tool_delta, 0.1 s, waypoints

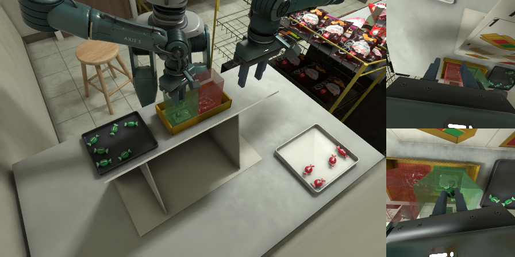R -40 569 529, 0 100 0, -66 0 -76, 20. L 164 444 498, 0 100 0, -85 1 -52, 49. Base. Camera 652, 1 81 59, 100 -1 0

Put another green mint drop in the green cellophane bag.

R500501524501500500515 L500500500500500499500 B500500500
